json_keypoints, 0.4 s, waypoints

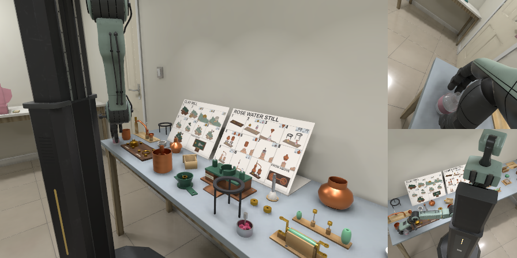R -200 541 41, 0 0 -100, -50 86 -1, 55, tips 20 19 148, 31 93 150, 8 93 150, -13 48 80. Base. Camera 428 -776 486, -9 96 -27, 100 9 -1
{"arm": {"points": [-200.6, 541.6, 161.4, -181.3, 508.8, 41.6, -218.9, 573.6, 41.2], "thumb": [19.6, 19.2, 148.4], "index": [30.8, 93.3, 149.8], "middle": [8.3, 93.2, 149.6], "ring": [-13.4, 48.4, 79.7]}, "base": [0.0, 0.0, 0.000]}

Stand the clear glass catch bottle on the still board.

{"arm": {"points": [-200.0, 540.2, 159.2, -181.5, 509.3, 39.3, -217.1, 571.2, 39.2], "thumb": [19.6, 22.7, 148.4], "index": [30.8, 90.3, 149.8], "middle": [8.3, 90.2, 149.6], "ring": [-13.6, 48.3, 79.8]}, "base": [0.3, 0.0, 0.000]}
